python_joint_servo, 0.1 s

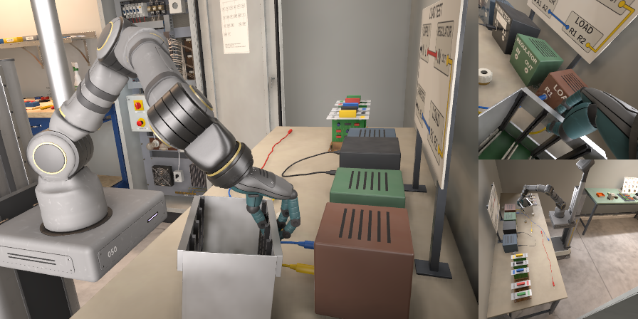R joints -19 39 -61 93 76 68 -79, 534 -109 108, -6 16 -99, 95 30 -1, 4, tips 13 30 104, 18 46 106, 2 46 105. Torso joints 520. Base. Camera 658 -572 372, -32 90 -31, 95 32 -7
arm.servo_j([-0.339, 0.677, -1.062, 1.630, 1.334, 1.183, -1.378])
arm.gripper.move(0.004)
arm.move_thumb(0.013, 0.030, 0.104)
arm.move_index(0.018, 0.046, 0.106)
arm.move_middle(0.002, 0.046, 0.105)
torso.move(0.520)
base.move(0.000, 0.000, 0.000)

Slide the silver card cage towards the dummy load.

arm.servo_j([-0.339, 0.678, -1.058, 1.624, 1.340, 1.181, -1.377])
arm.gripper.move(0.000)
arm.move_thumb(0.019, 0.071, 0.078)
arm.move_index(0.016, 0.018, 0.088)
arm.move_middle(0.004, 0.033, 0.097)
